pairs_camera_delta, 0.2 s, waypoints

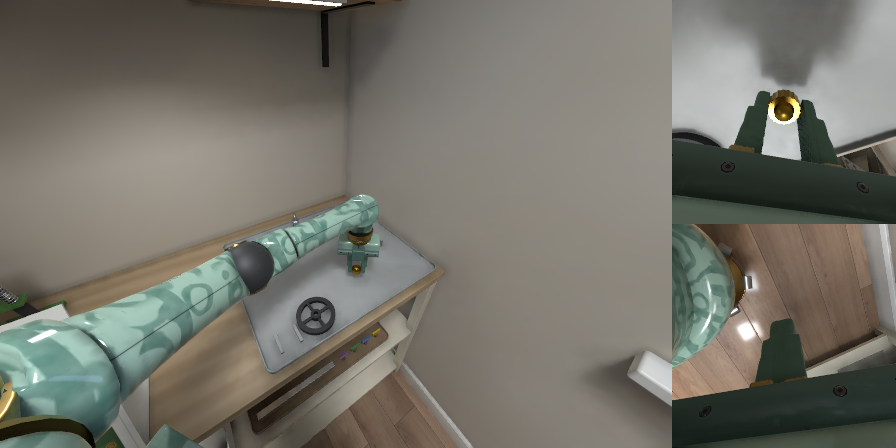R 304 807 507, 11 67 73, 91 -36 19, 0. L 62 132 680, 0 79 61, 99 6 -8, 27. Base. Head 20 38. Camera 1414, 0 -79 -61

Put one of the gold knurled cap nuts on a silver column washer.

R: position x=+0 y=+0 z=+0 | L: position x=-14 y=-26 z=-15 rotation rx=+0.0 ry=-6.7 rz=-5.2 grip=-3 | base forward=+0 left=+0 turn_left=+0.0
